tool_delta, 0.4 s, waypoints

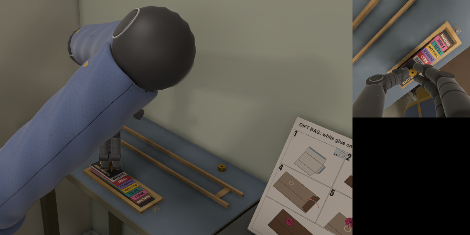R -143 713 1037, 1 100 0, 3 0 -100, 9, tips 0 -17 177, 15 14 177, -15 16 178. Base. Camera 775, 2 48 87, 100 -4 0

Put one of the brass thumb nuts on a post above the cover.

R500499504500500500491t500508497i500495498m500493497 B500500500
